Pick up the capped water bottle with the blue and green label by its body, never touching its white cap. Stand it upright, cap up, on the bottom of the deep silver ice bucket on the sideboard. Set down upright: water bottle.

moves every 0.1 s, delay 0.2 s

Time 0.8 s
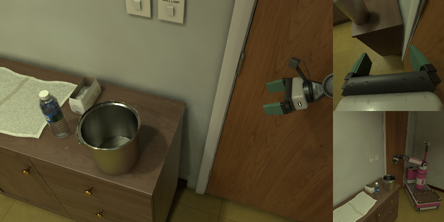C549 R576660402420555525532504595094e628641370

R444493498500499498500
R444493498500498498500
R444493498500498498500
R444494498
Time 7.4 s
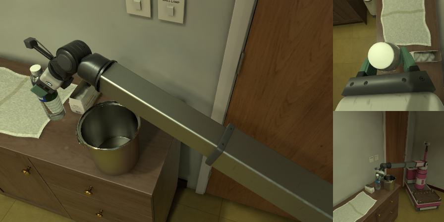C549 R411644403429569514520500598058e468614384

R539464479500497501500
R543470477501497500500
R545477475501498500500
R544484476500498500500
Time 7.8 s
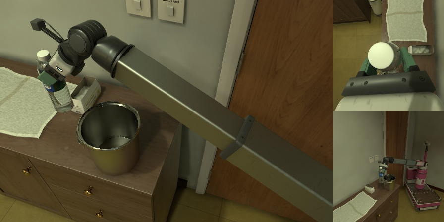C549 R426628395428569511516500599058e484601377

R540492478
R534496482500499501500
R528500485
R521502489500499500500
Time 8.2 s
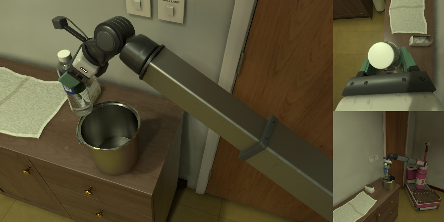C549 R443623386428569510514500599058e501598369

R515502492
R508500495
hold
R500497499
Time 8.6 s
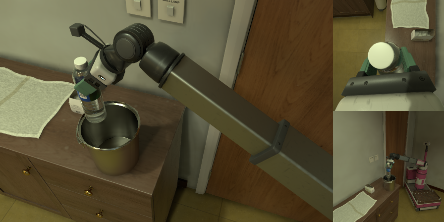C549 R451625382428569509513500599058e507600367

hold
hold
hold
hold
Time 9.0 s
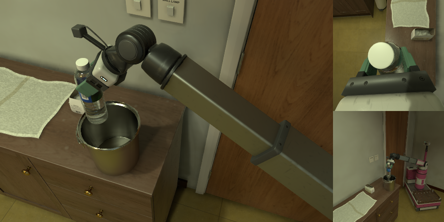C549 R451625382428569509513500599058e507600367

hold
R501496498
hold
hold
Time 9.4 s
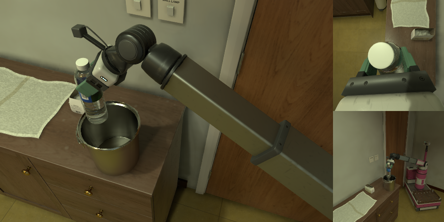C549 R451625382428569509513500599058e507600366

hold
R500507499
R500517500
R500529500
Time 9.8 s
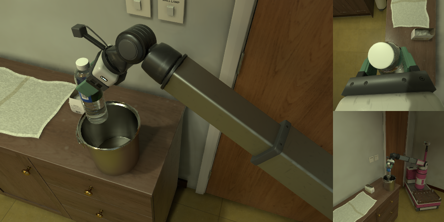C549 R452625382428569509513500599058e507601366

R501536499
R501544499
R501549499
R501550500
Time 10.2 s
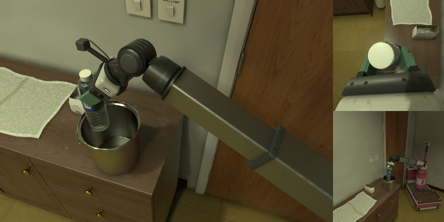C549 R451639382428569509513500599058e507615366

R501549499
R500545499
R500539499
R501531499501501500500
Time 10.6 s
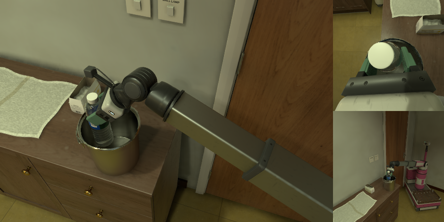C549 R451661382428569509513500599058e508635366

R501524499
R501516499500500500500
R501511499
R501506499
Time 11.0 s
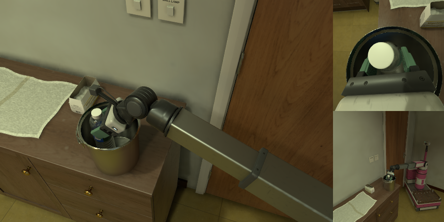C549 R451674382428569510514499599058e508645366

R501502499
hold
hold
hold
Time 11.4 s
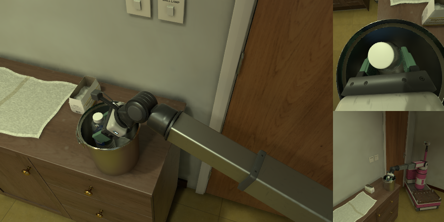C549 R451677383428569510513500599058e508647366

R500497499
hold
hold
hold
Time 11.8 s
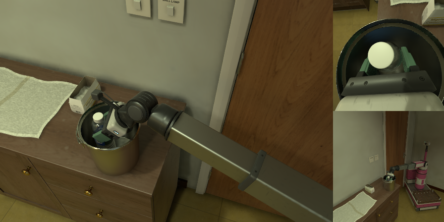C549 R451677383428569510513500599058e508647366

R500498499500500500527
hold
hold
R501499499
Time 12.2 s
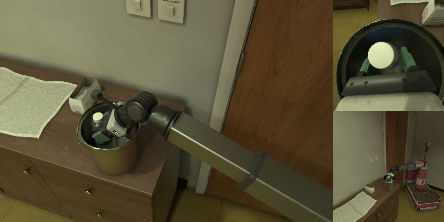C549 R451677383428569510513500599076e508647366

hold
R500495499
R499490499
R501482498
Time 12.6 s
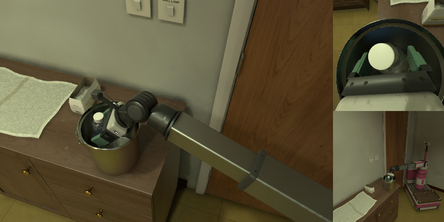C549 R452677383428569509513500599085e508647366

R503474498501500500509
R508466498
R514461497
R522460496
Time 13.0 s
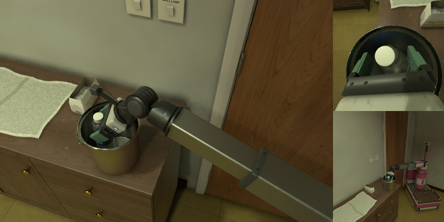C549 R452669382428569510513499599094e509638366

R527464495
R528472495
R526479495
R521486495
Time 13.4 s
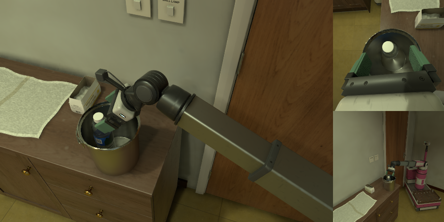C549 R463653381428569510513499599094e519626364

R515490496
R508494498
R503497499
hold
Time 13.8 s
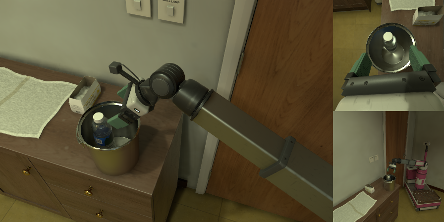C549 R470649380428569510513499599094e525622363

hold
hold
hold
hold
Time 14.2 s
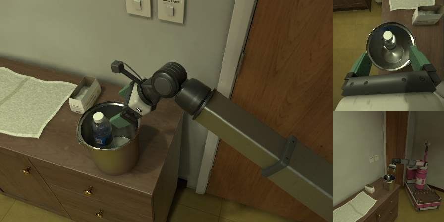C549 R470649380428569510513499599094e526622363

hold
hold
hold
hold
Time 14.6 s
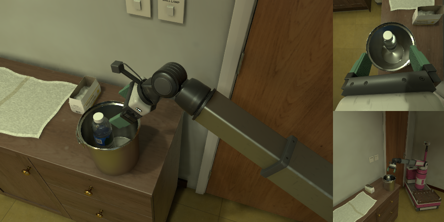C549 R470649380428569510513499599094e526622363

done
